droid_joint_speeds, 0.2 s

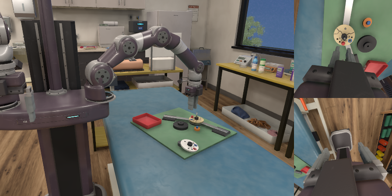R joints -22 -6 23 108 0 55 22, 341 -75 277, 0 0 -100, 0 -100 0, 94. L joints 97 48 16 67 0 49 -75, -5 688 96, 0 0 -100, 38 -92 0, 23. Torso joints 602. Base. Camera 943 119 518, -90 29 -33, 30 95 1

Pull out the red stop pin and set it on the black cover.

[0.00, 0.00, 0.00, 0.00, 0.00, 0.00, 0.00, 0.00, 0.00, 0.02, 0.02, 0.00, 0.01, -0.06, 0.04, 0.76, 0.000, 0.000, 0.000, 0.00]
